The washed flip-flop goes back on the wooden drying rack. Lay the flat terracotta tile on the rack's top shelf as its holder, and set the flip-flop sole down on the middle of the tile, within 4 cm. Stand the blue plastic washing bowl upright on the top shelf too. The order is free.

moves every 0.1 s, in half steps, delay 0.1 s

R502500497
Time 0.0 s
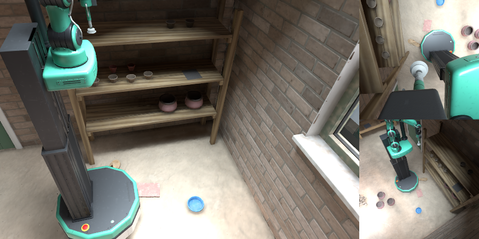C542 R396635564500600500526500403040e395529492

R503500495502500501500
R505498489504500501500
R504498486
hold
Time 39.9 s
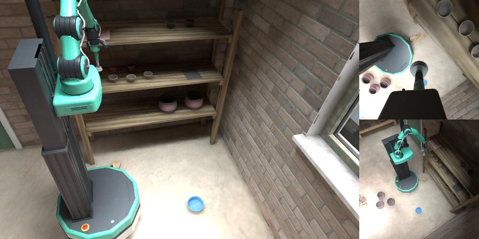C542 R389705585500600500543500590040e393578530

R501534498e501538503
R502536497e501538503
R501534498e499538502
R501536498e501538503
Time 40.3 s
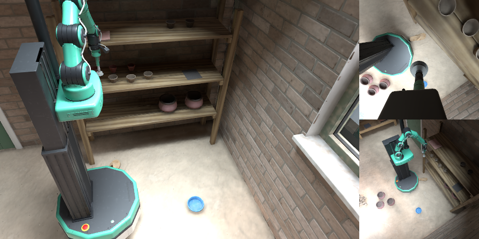C542 R389713585500600500543500590040e393586530

R503536499e499540504
R501534498e501538503
R501534498e499538502
R501538498e501540503
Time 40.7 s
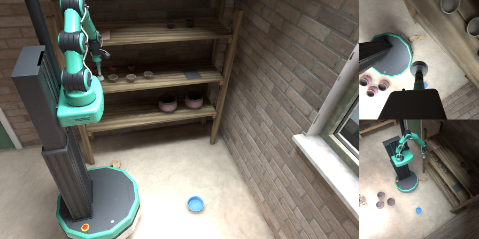C542 R389721585500600500543500590040e393594530

R502538497e499540504
R501534498e499538502
R501534498e499538502
R501536498e499540502
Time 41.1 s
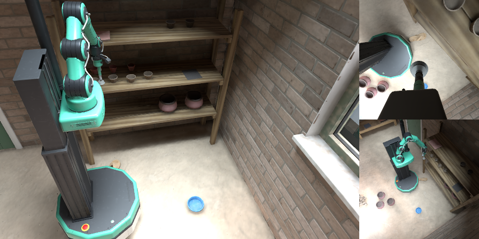C542 R389729585500600500543500590040e393602530

R501538498e499540504
R501534498e499538502
R501536498e501538503
R501536498e499538502
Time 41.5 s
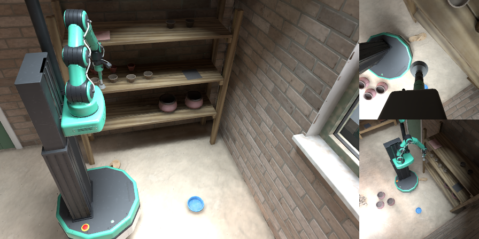C542 R389737585500600500543500590040e393610530

R501536498e499538504
R501532498e499536502
R501534498e499538502
R501538498e501540503
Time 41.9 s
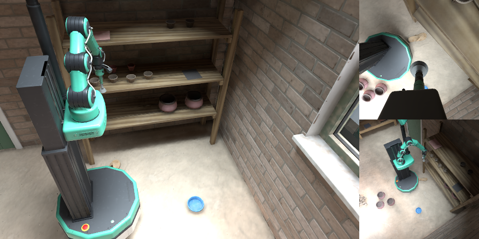C542 R389745585500600500543500590040e393618530

R501536498e499538502
R501534498e499538502
R501534498e499538502
R501536498e501540503
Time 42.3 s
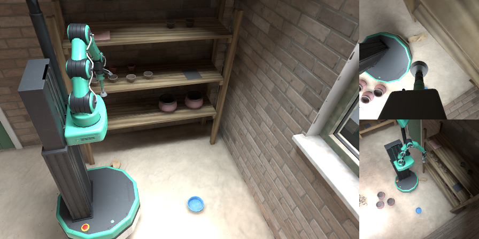C542 R389753585500600500543500590040e393626530

R501536498e501538503
R501534498e499536502
R501528498e501534498
R501520498e501530496
